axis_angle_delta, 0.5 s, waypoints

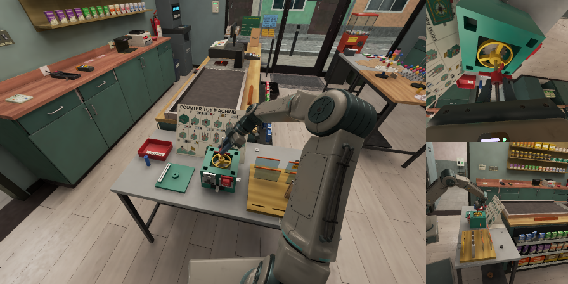R 578 92 183, -9 61 -79, -99 -14 0, 23. Base. Head -1 41. Camera 8 148 735, 75 -2 -66, -3 -100 0

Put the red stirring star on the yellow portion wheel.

position: 0.0 0.0 -3.7; rotation: -0.49 -0.13 -0.86 0.1; gripper: 1.3
base: 0.0 0.0 0.0
head: -0.1 0.0
